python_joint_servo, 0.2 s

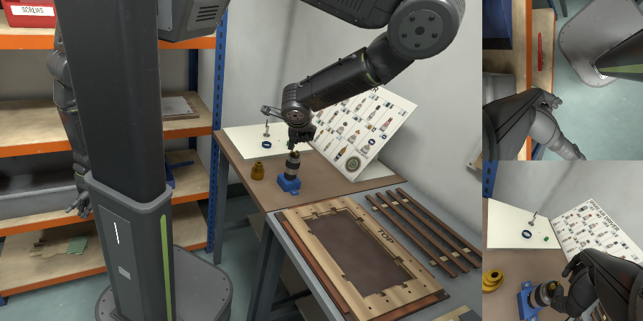R joints -18 84 -59 132 -34 -52 110, 230 -310 941, 4 -1 -100, 100 -2 4, 8, tips 14 25 91, 14 54 92, 6 36 62, -8 34 55, -18 32 50. L joints -25 9 -8 33 10 -25 11, -111 273 625, -81 -5 -58, -56 -18 81, 81, tips 13 10 103, 18 -89 104, 3 -90 105, -11 -90 102, -24 -88 86. Torso joints 926. Base. Camera -521 -512 1375, 75 37 -55, 49 -87 9
right.servo_j([-0.309, 1.459, -1.032, 2.302, -0.591, -0.910, 1.914])
right.gripper.move(0.008)
right.move_thumb(0.014, 0.025, 0.091)
right.move_index(0.014, 0.054, 0.092)
right.move_middle(0.006, 0.036, 0.062)
right.move_ring(-0.008, 0.034, 0.055)
right.move_little(-0.018, 0.032, 0.050)
left.servo_j([-0.438, 0.157, -0.140, 0.568, 0.167, -0.439, 0.186])
left.gripper.move(0.081)
left.move_thumb(0.013, 0.010, 0.103)
left.move_index(0.018, -0.089, 0.104)
left.move_middle(0.003, -0.090, 0.105)
left.move_ring(-0.011, -0.090, 0.102)
left.move_little(-0.024, -0.088, 0.086)
torso.move(0.926)
base.move(0.000, 0.000, 0.000)

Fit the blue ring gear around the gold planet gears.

right.servo_j([-0.311, 1.485, -1.029, 2.333, -0.583, -0.921, 1.917])
left.servo_j([-0.439, 0.157, -0.140, 0.569, 0.167, -0.440, 0.187])
